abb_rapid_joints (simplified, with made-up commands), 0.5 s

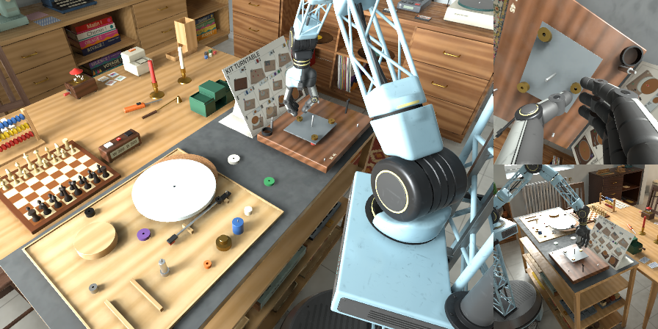R joints 48 42 -15 97 10 45 -73, 411 -588 950, -7 3 -100, 99 12 -6, 11, tips 0 -18 176, 30 16 178, 0 16 178, -30 17 179. Torso joints 558. Base. Camera 223 590 1709, 25 -70 -67, -95 -32 -1
MoveAbsJ [47.7,42.4,-14.6,97.1,10.4,45.2,-73.4], v10, fine, tool0;
g_MoveTo 11.3;
Set_thumb [0.0,-18.4,175.7];
Set_index [30.3,16.3,178.3];
Set_middle [0.0,16.2,178.0];
Set_ring [-30.3,16.7,178.5];
Set_torso [558.4];
Set_base [0.0,0.0,0.0];

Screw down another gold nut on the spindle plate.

MoveAbsJ [48.1,43.3,-13.9,97.1,9.9,44.1,-75.3], v30, fine, tool0;
g_MoveTo 11.4;
Set_thumb [0.0,-17.9,175.5];
Set_index [30.3,16.2,178.2];
Set_middle [0.0,15.4,178.7];
Set_ring [-30.3,16.8,178.5];
Set_base [-0.1,-0.1,0.0];
